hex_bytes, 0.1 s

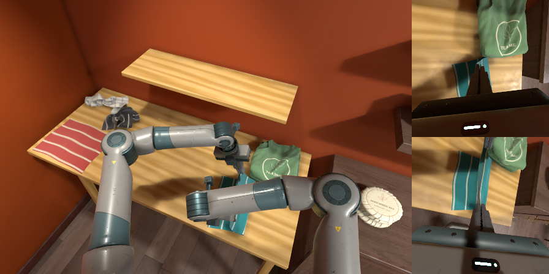R 97 861 405, 41 86 31, 90 -32 -29, 2. L 159 863 603, 35 93 9, 90 -31 -30, 3. Base. Camera 983, 1 74 67, 100 -2 0

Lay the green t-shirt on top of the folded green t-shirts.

7E17428407A37F87DCFA97F474384A7AE8057F0FFF800800800
